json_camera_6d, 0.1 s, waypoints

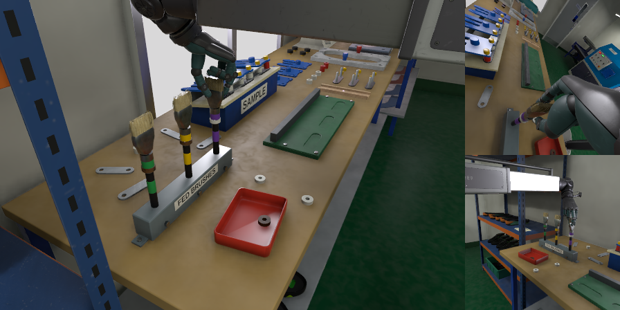R -39 -143 727, 0 84 54, 88 -26 39, 22, tips 9 29 121, 23 63 123, 9 69 124, -8 29 67, -17 30 58. Camera 480, 0 -85 -53
{"arm": {"position": [-0.039, -0.143, 0.727], "rotation": [-0.470, -0.472, 0.746, 0.883, -0.256, 0.394], "gripper": 0.022, "thumb": [0.009, 0.029, 0.121], "index": [0.023, 0.063, 0.123], "middle": [0.009, 0.069, 0.124], "ring": [-0.008, 0.029, 0.067], "little": [-0.017, 0.030, 0.058]}}

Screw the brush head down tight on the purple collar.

{"arm": {"position": [-0.039, -0.143, 0.726], "rotation": [-0.476, -0.469, 0.744, 0.879, -0.254, 0.403], "gripper": 0.040, "thumb": [0.014, 0.019, 0.122], "index": [0.023, 0.076, 0.123], "middle": [0.007, 0.078, 0.121], "ring": [-0.008, 0.030, 0.070], "little": [-0.018, 0.031, 0.066]}}
